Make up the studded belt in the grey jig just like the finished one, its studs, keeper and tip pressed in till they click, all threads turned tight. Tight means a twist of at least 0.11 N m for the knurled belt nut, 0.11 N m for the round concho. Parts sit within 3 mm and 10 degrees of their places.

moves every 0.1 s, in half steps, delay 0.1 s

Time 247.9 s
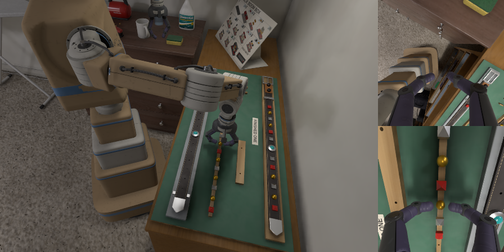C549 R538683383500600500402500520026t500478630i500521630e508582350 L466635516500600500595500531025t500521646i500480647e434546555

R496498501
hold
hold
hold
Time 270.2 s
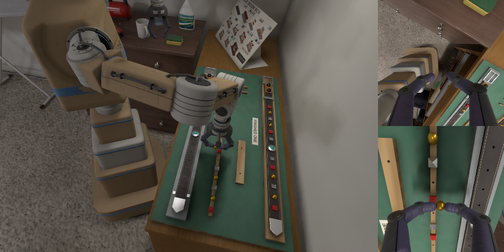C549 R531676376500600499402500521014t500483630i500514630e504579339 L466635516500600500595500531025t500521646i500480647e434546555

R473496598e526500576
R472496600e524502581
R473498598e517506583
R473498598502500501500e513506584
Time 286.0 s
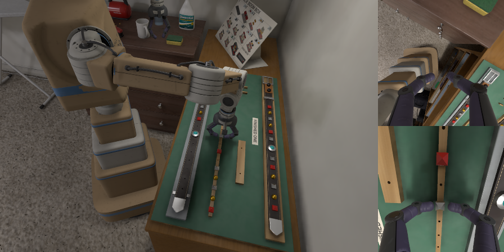C549 R540684393500600500402500520024t500479630i500520631e510585358 L466635516500600500595500531025t500521646i500480647e434546555

hold
R498498499
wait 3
Rt500505500i500495500
hold
Ri500495500
Rt500503500i500495500
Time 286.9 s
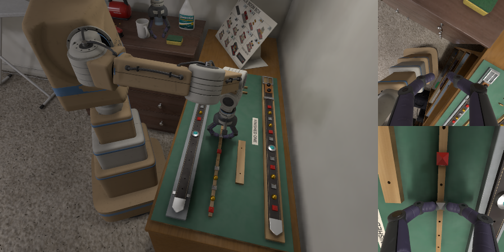C549 R540684393500600500402500520017t500483630i500516631e510585358 L466636516500600500595500531025t500521646i500480647e434546555

Rt500498500i500495500
Rt500499499i500498499
Rt500501498i500496497
Rt500503498
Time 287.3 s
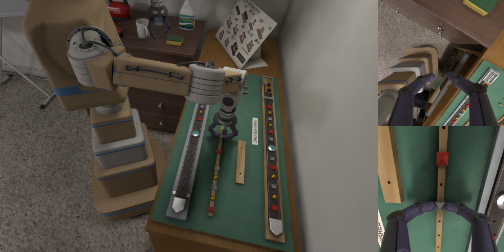C549 R540684393500600500402500520015t500482630i500513631e510585358 L466636516500600500595500531025t500521646i500480647e434546555

Rt500504499i500496498
Rt500504499
hold
hold
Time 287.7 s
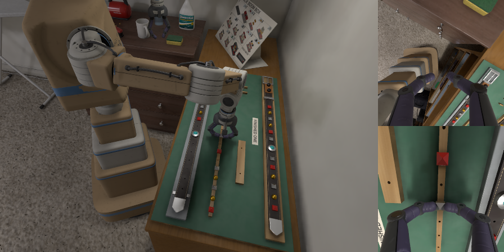C549 R540684393500600500402500520013t500484629i500513630e510585358 L466636516500600500595500531025t500521646i500480647e434546555

R498490499i500495498
R496480501
R488470505
R478460510
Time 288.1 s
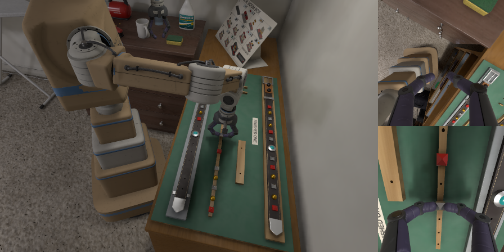C549 R540681393500600500402500520013t500484630i500513630e510584358 L466636516500600500595500531025t500521646i500480647e434546555

R458464520
R435480532
R425494537
R420498539e505498518
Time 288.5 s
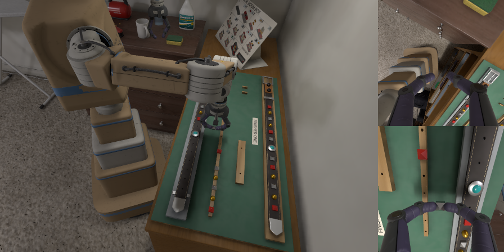C549 R529676399501600500402501520013t500484630i500513630e509580356 L466635516500600500595500531025t500521646i500480647e434546555

R428502536
R443508526
R465514516
R483518507
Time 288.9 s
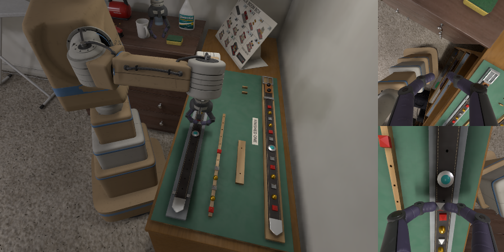C549 R516678406500600500402500520013t500484630i500513630e510581359 L466635516500600500595500531025t500521646i500480647e434546555

R493516502
hold
hold
hold
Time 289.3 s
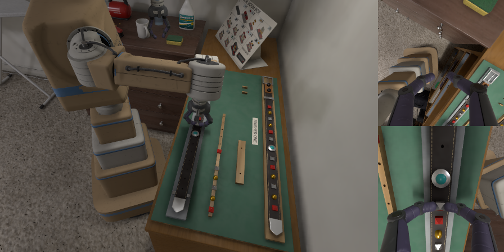C549 R515681406500600500402500520013t500484630i500513630e510583361 L466636516500600500595500531025t500521646i500480647e434546555

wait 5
R499500497
R499502497
R499502497
R498502499
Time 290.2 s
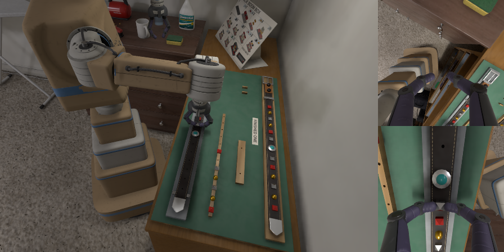C549 R515681406500600500402500520013t500484630i500513630e510584360 L466636516500600500595500531025t500521646i500480647e434546555

R498502499
R498502499
hold
hold
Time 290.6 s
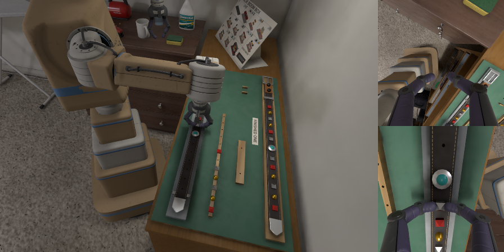C549 R515682406500600500402500520013t500484629i500513630e510584361 L466636516500600500595500531025t500521646i500480647e434546555

hold
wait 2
Rt500502499i500498499
Rt500501500i500499500
Rt500498500i500502500
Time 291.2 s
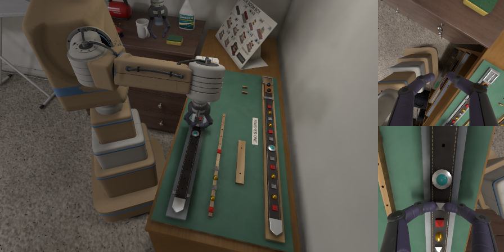C549 R515682406500600500402500520013t500484629i500513630e510584361 L466636516500600500595500531025t500521646i500480647e434546555

Rt500495500i500504500
Rt500495500i500505500
Rt500497500
Ri500503500
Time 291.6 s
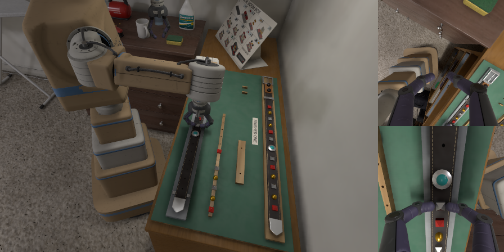C549 R515682406500600500402500520021t500479630i500517631e510584361 L466636516500600500595500531025t500521646i500480647e434546555

hold
hold
Ri500501500
R498492499
R499482497
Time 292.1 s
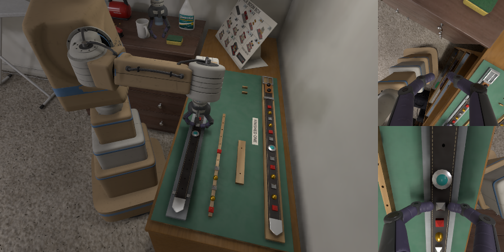C549 R515682406500600500402500520025t500478630i500520631e510584361 L466636516500600500595500531025t500521646i500480647e434546555

R502472488
R507468471
R515476448
R523488423
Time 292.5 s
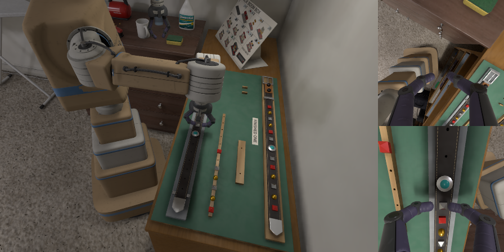C549 R516677402500600500402500520025t500478630i500520631e510581357 L466636516500600500595500531025t500521646i500480647e434546555

R528496406
R529498402
R533498397e471492432
R533496397
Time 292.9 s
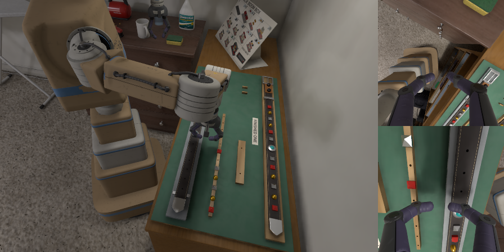C549 R523676381500600500402500520025t500478630i500520631e504580341 L466635516500600500595500531025t500521646i500480647e434546555

R529498402
R528500408
R523508423
R517526447
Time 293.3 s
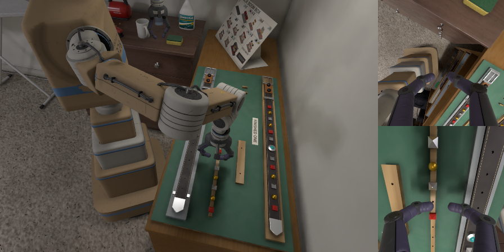C549 R530677360500600501402499520025t500478630i500520631e497579328 L466635516500600500595500531025t500521646i500480647e434546555

R509534467
R502528486
R499516497
hold
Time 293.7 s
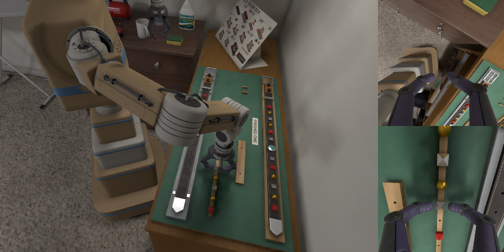C549 R532683354499600500402499520025t500478630i500520631e496583327 L466635516500600500595500531025t500521646i500480647e434546555

hold
hold
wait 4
R499496504
hold
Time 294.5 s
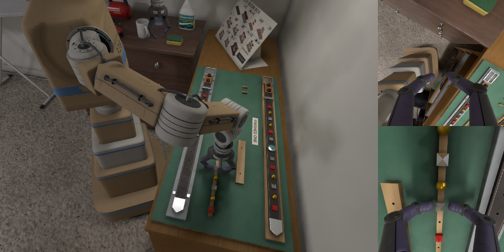C549 R532684354500600500402500520025t500478630i500520631e496583327 L466635516500600500595500531025t500521646i500480647e434546555

hold
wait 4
Rt500505500i500495500
R496496501
R496496501498502499500t500505500i500495500
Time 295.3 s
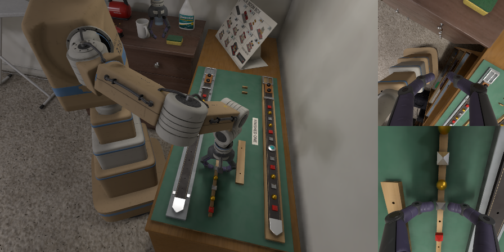C549 R532684354500600500402500520024t500479630i500520631e496583327 L466635516500600500595500531025t500521646i500480647e434546555

Ri500495500
Rt500497500i500495500
Rt500498500i500499500
Rt500501499i500497498
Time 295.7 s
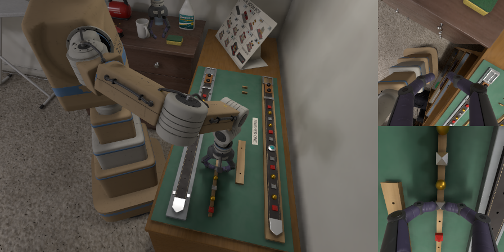C549 R532684354500600499402500521015t500482630i500513631e496583327 L466635516500600500595500531025t500521646i500480647e434546555

Rt500504499i500496497
hold
Rt500504499i500495498
hold
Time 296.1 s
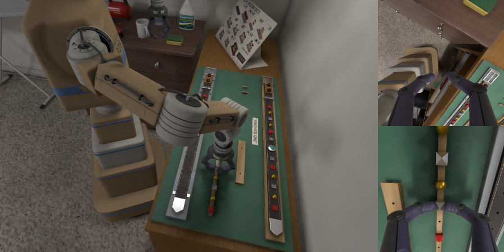C549 R532684354500600499402500521013t500483630i500513630e496583327 L466635516500600500595500531025t500521646i500480647e434546555

hold
R497494501
R497488501
R497478503
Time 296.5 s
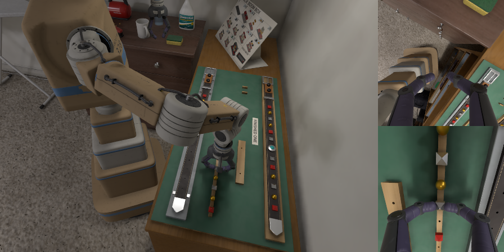C549 R532683354500600499402500521013t500483630i500513630e496583327 L466635516500600500595500531025t500521646i500480647e434546555

R488466511
R478460522
R466468540e503482505
R454484557e512488514
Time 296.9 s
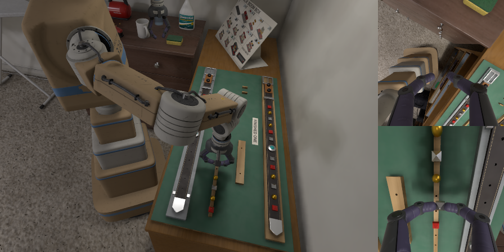C549 R530678357500600499402501521013t500483630i500513630e495580326 L466635516500600500595500531025t500521646i500480647e434546555

R447494567
R441496571502498501500
R442498570
R446500564
